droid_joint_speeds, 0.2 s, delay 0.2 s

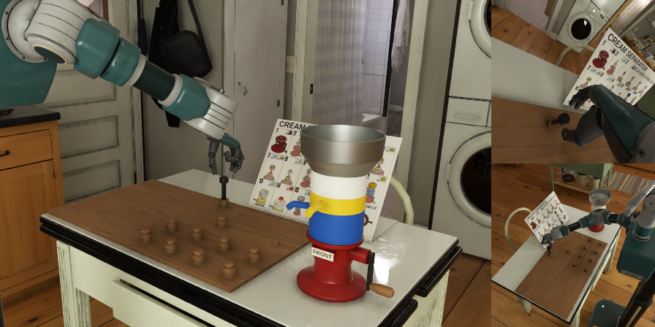R joints 56 28 -73 79 24 -76 80, 644 -111 904, -1 0 -100, 91 -43 -1, 48, tips 15 15 124, 24 78 126, 6 78 126, -10 40 66, -22 39 60. Torso joints 815. Camera -517 -962 1329, 80 53 -27, 56 -83 2

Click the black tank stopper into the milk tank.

[0.00, 0.00, 0.00, 0.00, 0.00, 0.00, 0.00, 0.50, 0.000, 0.000, 0.000, 0.000, 0.000, 0.000, 0.000, 0.000, 0.000, 0.000, 0.000, 0.000, 0.000, 0.000, 0.000, 0.000]
